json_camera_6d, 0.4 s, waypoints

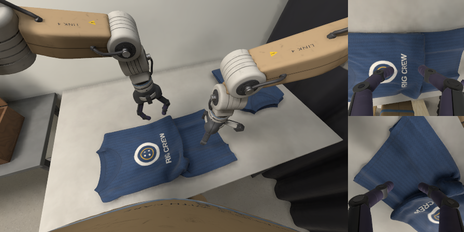R 124 68 560, -4 49 87, -44 77 -45, 45, tips 0 -31 146, 0 30 147. L -70 -5 564, 14 59 80, 94 -32 7, 44, tips 0 31 146, 0 -30 147. Base. Head 0 54. Camera 609, 0 -58 -81
{"right": {"position": [0.124, 0.068, 0.560], "rotation": [0.896, 0.403, -0.185, -0.441, 0.774, -0.455], "gripper": 0.045, "thumb": [0.000, -0.031, 0.146], "index": [0.000, 0.030, 0.147]}, "left": {"position": [-0.070, -0.005, 0.564], "rotation": [-0.297, -0.744, 0.599, 0.944, -0.323, 0.067], "gripper": 0.044, "thumb": [0.000, 0.031, 0.146], "index": [0.000, -0.030, 0.147]}, "base": [0.000, 0.000, 0.000], "head": [-0.001, 0.948]}

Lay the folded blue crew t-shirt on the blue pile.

{"right": {"position": [0.165, 0.055, 0.598], "rotation": [0.999, -0.011, 0.035, 0.029, 0.837, -0.547], "gripper": 0.044, "thumb": [0.000, -0.032, 0.146], "index": [0.000, 0.031, 0.147]}, "left": {"position": [-0.085, -0.007, 0.558], "rotation": [-0.299, -0.743, 0.599, 0.947, -0.308, 0.091], "gripper": 0.044, "thumb": [0.000, 0.031, 0.146], "index": [0.000, -0.031, 0.147]}, "base": [0.000, 0.000, 0.000], "head": [-0.001, 0.948]}
